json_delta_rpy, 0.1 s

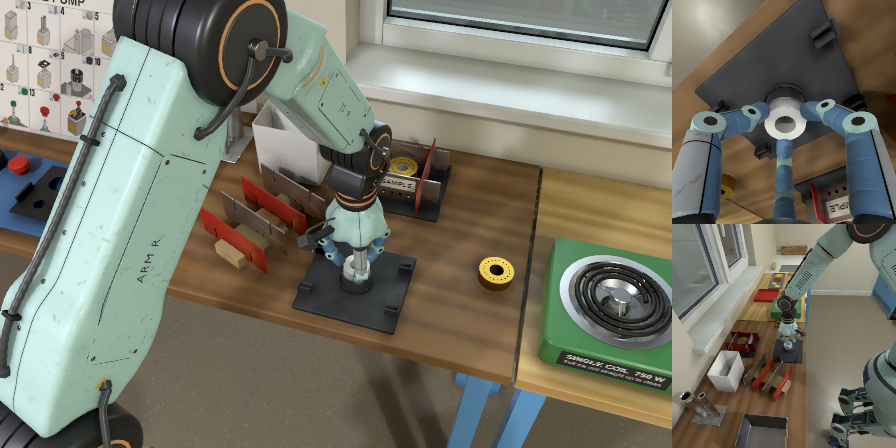R 455 59 876, 0 -1 -100, 66 75 0, 37, tips 0 -24 147, 23 14 146, -24 15 146. Base. Camera -11 -336 1624, 50 47 -73, 67 -74 -2

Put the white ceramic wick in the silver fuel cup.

{"arm": {"grip": 0.16}}
